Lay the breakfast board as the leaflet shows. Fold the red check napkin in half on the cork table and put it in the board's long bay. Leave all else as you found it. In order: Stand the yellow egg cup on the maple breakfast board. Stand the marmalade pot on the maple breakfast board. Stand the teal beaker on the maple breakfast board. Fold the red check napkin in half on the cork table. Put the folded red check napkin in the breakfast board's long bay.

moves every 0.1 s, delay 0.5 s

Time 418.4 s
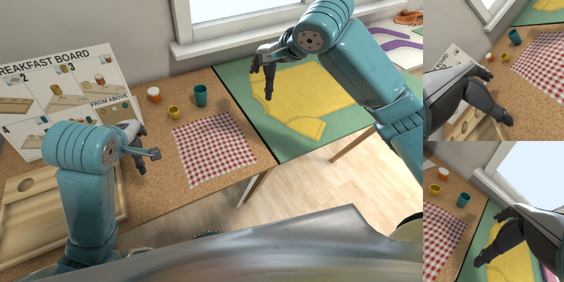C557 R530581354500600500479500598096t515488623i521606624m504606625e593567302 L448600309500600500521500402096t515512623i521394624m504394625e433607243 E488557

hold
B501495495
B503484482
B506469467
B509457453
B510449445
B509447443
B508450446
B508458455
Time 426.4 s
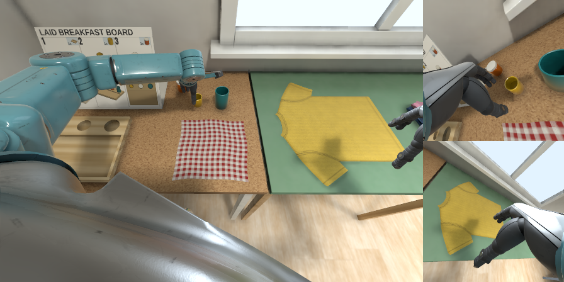C557 R599581303500600500547500588096t515488623i521606624m504606625e614567222 L473619383500600500543500410062t515492625i521415626m504415625e418558330 E528557

L509500512500494500500
L511500517500492500500
L510500515500493500500
L507500510500495500500
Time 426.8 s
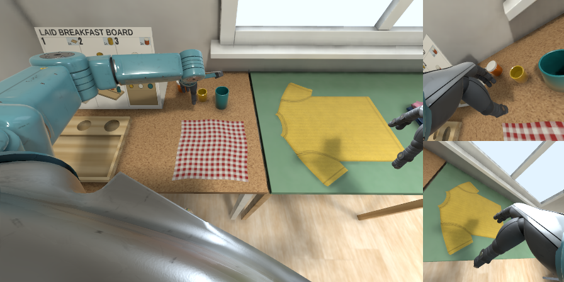C557 R599581303500600500547500588096t515488623i521606624m504606625e614567222 L473619383500600500544500410062t515492625i521415626m504415625e418558330 E528557

L504500505
hold
hold
hold
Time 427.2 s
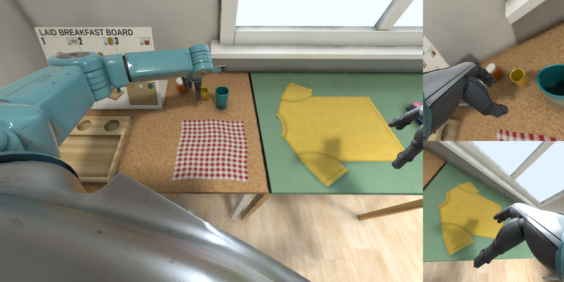C557 R599581303500600500547500588096t515488623i521606624m504606625e614567222 L477619388500600500552500415062t515492625i521415626m504415625e425559331 E528557

L501500503500502500500
L504500507500504500500e503496502
L509500513500508500500e508495503
L513500518500511500500
L515500520500513500500
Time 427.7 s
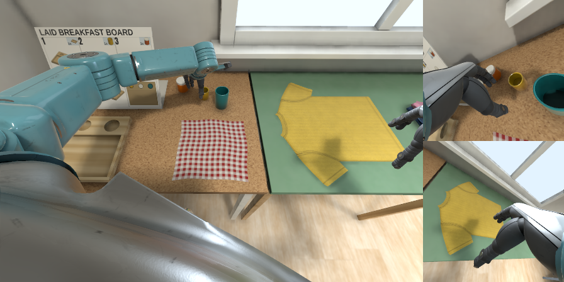C557 R599581303500600500547500588096t515488623i521606624m504606625e614567222 L479619390500600500555500416062t515492625i521415626m504415625e430560332 E528557

L514500520501513500500
L510500515501510500500
L506499509500506500500
L503500504
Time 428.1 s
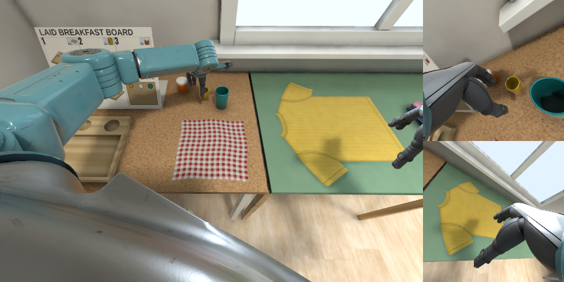C557 R599581303500600500547500588096t515488623i521606624m504606625e614567222 L481620394500600500547500412062t515492625i521415626m504415625e431559333 E528557

hold
hold
hold
L500506500t500496500i500504500m500505500
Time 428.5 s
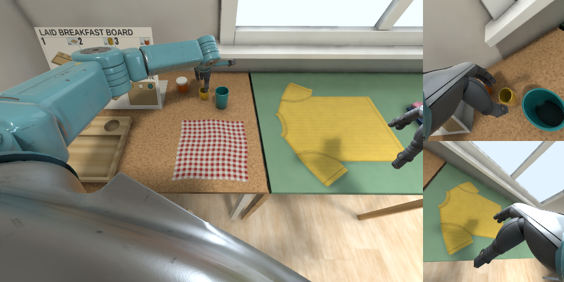C557 R599581303500600500547500588096t515488623i521606624m504606625e613567222 L486620401499600500533500405062t515492625i521415626m504415625e437558334 E528557

L500514500
L500523501t500496500i500504500m500505500
L500528501t500496500i500505500m500505500
L499526501t500496500i500505500m500505500
L500518501t500496500i500505500m500505500
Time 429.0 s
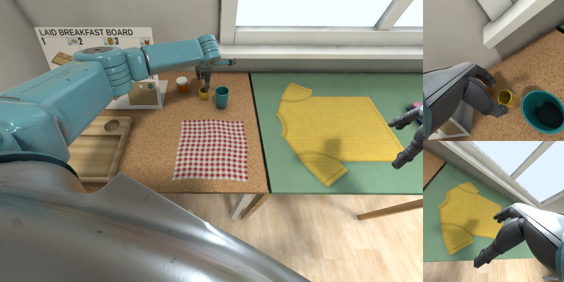C557 R599581303500600500547500588096t515488623i521606624m504606625e614567222 L487620402499600500532500405062t515492625i521415626m504415625e438558334 E528557

L500510500t500496500i500506500m500505500
Lt500496500i500506500m500505500
Lt500496500i500506500m500505500
Lt499500500i500501500m500505500
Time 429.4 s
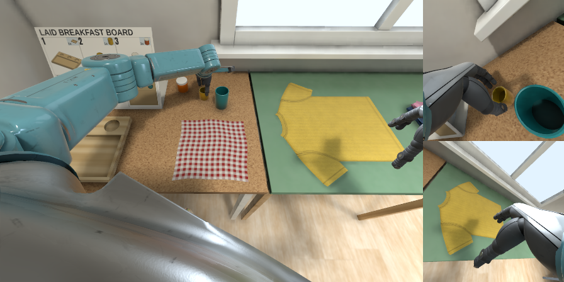C557 R599581303500600500547500588096t515488623i521606624m504606625e614567222 L487628402499600500532500405052t515487625i521420626m504421625e440562332 E528557

Lt500492499i500506499m500502499
Lt501482496i500511497m500504498
L500499500t502474494i499515496m500506498
L500494500t502476494m500507498
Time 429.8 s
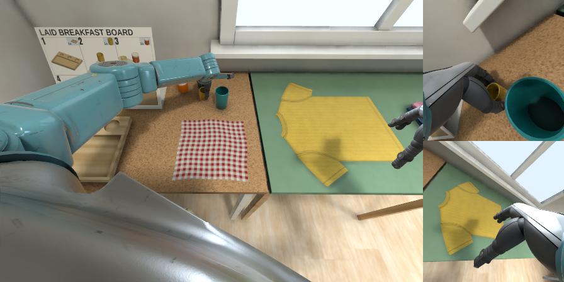C557 R599581303500600500547500588096t515488623i521606624m504606625e614567222 L487633402500600500532500405041t516483625i521427626m504427625e442564331 E528557

L498489498t502475494i499516496m500509498
L492487493m500509497e481492503
L484487486500499499500e470492502
L473489477500498500500e458493498
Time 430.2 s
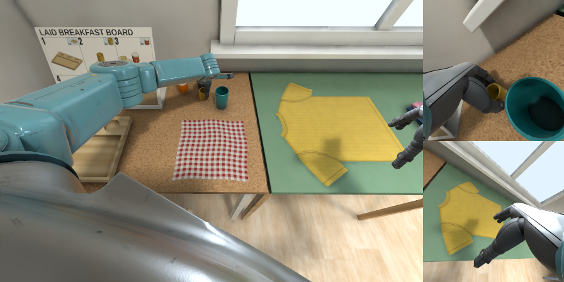C557 R599581303500600500547500588096t515488623i521606624m504606625e614567222 L487633402499600500532500405038t515482624i521429626m504429625e442564331 E528557

L464490472500497500500e452493493
L458492471500497500500e450492489
L455493472499497500500e451490486
L453495473499496500500e453489484
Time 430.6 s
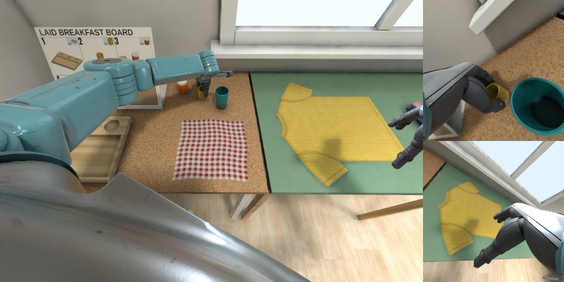C557 R599581303500600500547500588096t515488623i521606624m504606625e613567222 L485630401499600500532500405036t515481624i521430625m504429625e438562332 E528557

L452495476499495500500e456487482
L450496478499495500500e459485480
L450496479499494500500
L450496481500494500500
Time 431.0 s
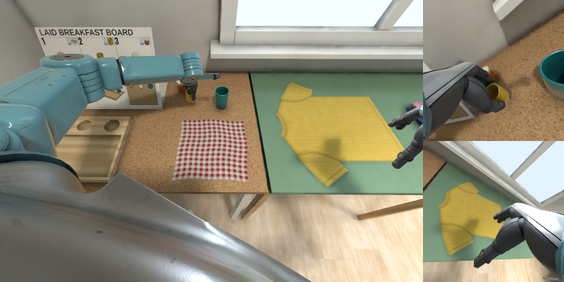C557 R599581303500600500547500588096t515488623i521606624m504606625e614567222 L471626390500600501535501406036t515481624i521430625m504429625e419559330 E528557

L450497482500494500500
L449497484499494500500
L448497485499494500500
L448497486500494501500
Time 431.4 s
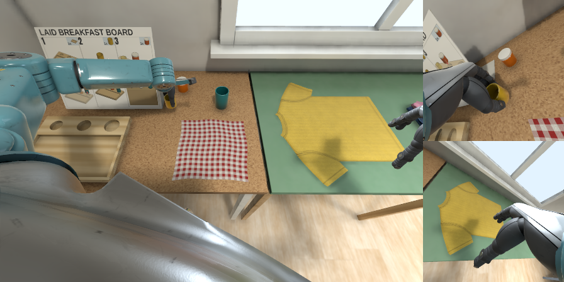C557 R599581303500600500547500588096t515488623i521606624m504606625e614567222 L451623380500600500541500409036t515481624i521430625m504429625e400554322 E528557

L448498486500494501500
L447498488500493500500
L447498489499493500500
L447497490500493500500
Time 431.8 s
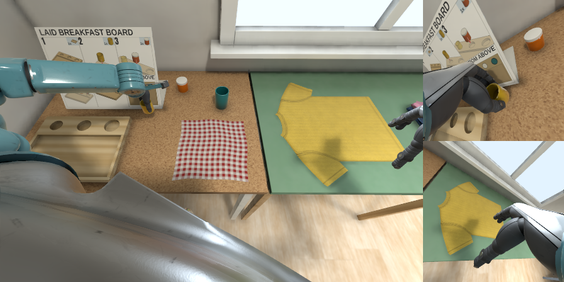C557 R599581303500600500547500588096t515488623i521606624m504606625e614567222 L432622373500600501548500412036t515481624i521430625m504429625e385546311 E528557

L447498490500494500500
L447498491500494500500e492485480
L447498492500494501500
L447499493500494501500
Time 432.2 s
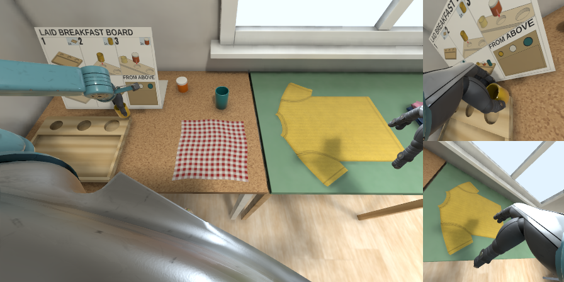C557 R599581303500600500547500588096t515488623i521606624m504606625e614567222 L407621366500600500557500418036t515481624i521430625m504429625e376536300 E528557

L446499493500494500500
L446500494500495500500
L447501495500495500500
L452505495500495501500
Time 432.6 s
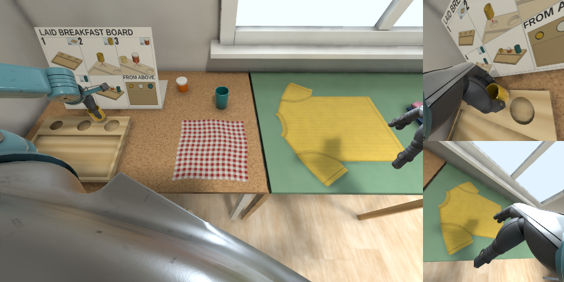C557 R599581303500600500547500588096t515488623i521606624m504606625e614567222 L384620362500600500564500423036t515481624i521430625m504429625e372528292 E528557

L458507496500496501500
L471509498
L483509499500499500500
L493505499
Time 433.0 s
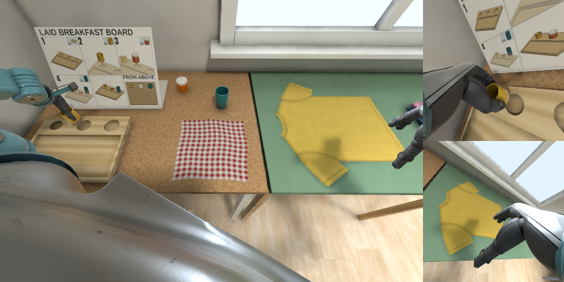C557 R599581303500600500547500588096t515488623i521606624m504606625e614567222 L361620359500600500570500429036t515481624i521430625m504429625e371524287 E528557

L498501500
hold
hold
L501504501
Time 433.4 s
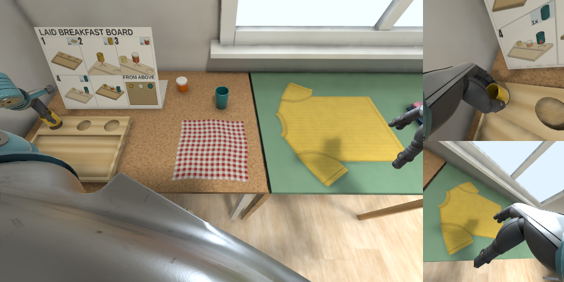C557 R599581303500600500547500588096t515488623i521606624m504606625e614567222 L343623358500600500574500433036t515481624i521430625m504429625e371525289 E528557

L501509502
L500511502
L500510501
L500510500
L499508500
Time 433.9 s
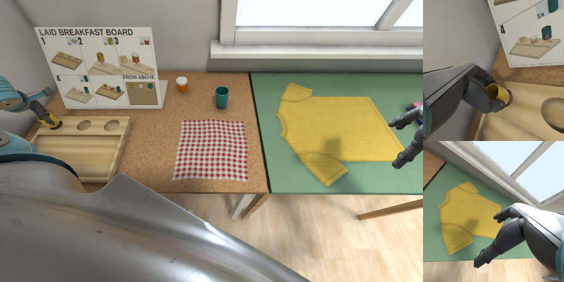C557 R599581303500600500547500588096t515488623i521606624m504606625e614567222 L341624357500600500574500433036t515481624i521430625m504429625e371526290 E528557

L500505500
hold
hold
Lt502481496i500512497m501506498
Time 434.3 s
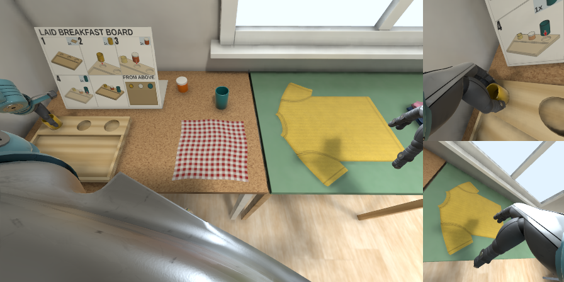C557 R599581303500600500547500588096t515488623i521606624m504606625e614567222 L342628358500600500574500433036t515481624i521430625m504429625e372529292 E528557

Lt501494499i500504499m500502499
Lt500501500i500499500m500499500
Lt500501500i500499500
Lt500501500i500498500m500498500
